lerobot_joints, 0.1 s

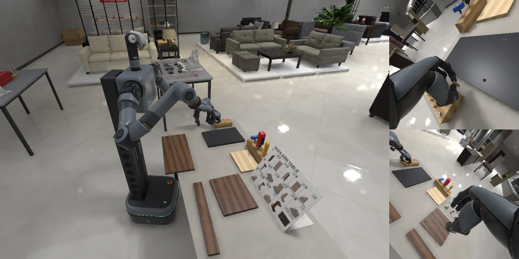R joints 12 67 19 123 87 -90 -1, 494 -339 1255, 0 1 -100, 82 58 1, 41, tips 17 18 123, 26 76 124, 6 75 124, -15 76 121. L joints 12 37 -20 71 45 -38 -8, 584 389 802, -1 0 -100, -98 21 1, 0, tips 16 -36 107, 25 -54 108, 6 -44 68, -13 -41 60. Torso joints 799. Base. Camera 527 -1222 1799, -8 83 -56, 100 8 -1
{"right_j1.pos": 11.6, "right_j2.pos": 66.7, "right_j3.pos": 18.6, "right_j4.pos": 123.1, "right_j5.pos": 86.6, "right_j6.pos": -89.7, "right_j7.pos": -1.2, "right_grip.pos": 43, "right_thumb_x.pos": 16.6, "right_thumb_y.pos": 17.7, "right_thumb_z.pos": 123.4, "right_index_x.pos": 26.2, "right_index_y.pos": 75.8, "right_index_z.pos": 124.3, "right_middle_x.pos": 5.6, "right_middle_y.pos": 75.4, "right_middle_z.pos": 124.1, "right_ring_x.pos": -15.2, "right_ring_y.pos": 76.1, "right_ring_z.pos": 121.2, "left_j1.pos": 11.9, "left_j2.pos": 36.7, "left_j3.pos": -19.6, "left_j4.pos": 70.7, "left_j5.pos": 45.1, "left_j6.pos": -38.0, "left_j7.pos": -8.1, "left_grip.pos": 0, "left_thumb_x.pos": 16.5, "left_thumb_y.pos": -36.0, "left_thumb_z.pos": 107.0, "left_index_x.pos": 24.6, "left_index_y.pos": -54.4, "left_index_z.pos": 108.3, "left_middle_x.pos": 5.6, "left_middle_y.pos": -44.0, "left_middle_z.pos": 68.2, "left_ring_x.pos": -13.3, "left_ring_y.pos": -41.3, "left_ring_z.pos": 60.3, "t1.pos": 798.8, "forward.pos": 0.0, "left.pos": 0.0, "turn_left.pos": 0.0}

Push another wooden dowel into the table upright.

{"right_j1.pos": 11.7, "right_j2.pos": 66.7, "right_j3.pos": 18.5, "right_j4.pos": 123.1, "right_j5.pos": 86.5, "right_j6.pos": -89.6, "right_j7.pos": -1.2, "right_grip.pos": 43, "right_thumb_x.pos": 16.6, "right_thumb_y.pos": 17.5, "right_thumb_z.pos": 123.4, "right_index_x.pos": 25.7, "right_index_y.pos": 75.9, "right_index_z.pos": 124.3, "right_middle_x.pos": 5.6, "right_middle_y.pos": 75.4, "right_middle_z.pos": 124.0, "right_ring_x.pos": -15.6, "right_ring_y.pos": 76.1, "right_ring_z.pos": 121.2, "left_j1.pos": 6.6, "left_j2.pos": 37.1, "left_j3.pos": -21.4, "left_j4.pos": 79.8, "left_j5.pos": 45.1, "left_j6.pos": -38.9, "left_j7.pos": -10.0, "left_grip.pos": 0, "left_thumb_x.pos": 17.5, "left_thumb_y.pos": -38.0, "left_thumb_z.pos": 106.0, "left_index_x.pos": 24.6, "left_index_y.pos": -52.8, "left_index_z.pos": 107.0, "left_middle_x.pos": 5.6, "left_middle_y.pos": -44.0, "left_middle_z.pos": 67.4, "left_ring_x.pos": -13.5, "left_ring_y.pos": -41.3, "left_ring_z.pos": 60.4, "t1.pos": 798.8, "forward.pos": 0.0, "left.pos": 0.0, "turn_left.pos": 0.0}
